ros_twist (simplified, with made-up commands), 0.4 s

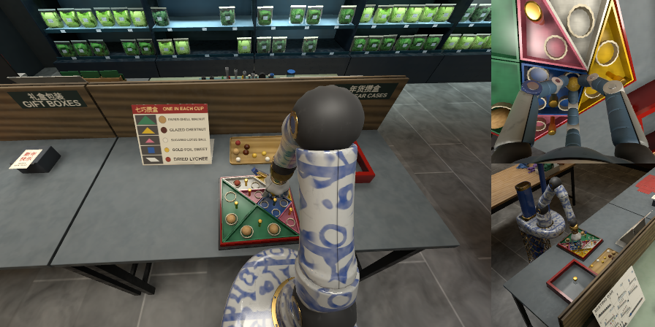R 461 12 46, 21 0 -98, 49 -87 10, 17, tips 0 -16 146, 15 8 146, -14 8 146. Base. Camera 18 147 750, 65 -3 -76, -5 -100 0

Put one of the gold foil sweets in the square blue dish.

twist: {linear: {x: 0.001, y: 0.000, z: -0.009}, angular: {x: 0.00, y: 0.00, z: 0.00}}
gripper: {position: 0.003}
thumb: {thumb_x: 0.000, thumb_y: 0.000, thumb_z: 0.000}
index: {index_x: 0.000, index_y: 0.000, index_z: 0.000}
middle: {middle_x: 0.000, middle_y: 0.000, middle_z: 0.000}
cmd_vel: {linear: {x: 0.000, y: 0.000}, angular: {z: 0.000}}
